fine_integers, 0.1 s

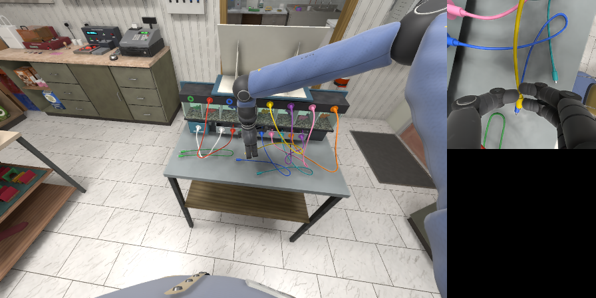R 718 -54 68, 4 -16 -99, -98 -19 -1, 1, tips 0 -16 160, 15 4 160, -15 12 161. Base. Camera 138 7 706, 68 9 -73, 13 -99 0
71832,-5391,6802,23437,-19280,2037,97,0,-1554,15964,1517,418,15952,-1517,1170,16068,0,0,0

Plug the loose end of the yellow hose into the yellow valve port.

72580,-5505,6754,21032,-22208,1439,0,0,248,14812,1517,-733,15201,-1517,-430,15218,1,0,-3
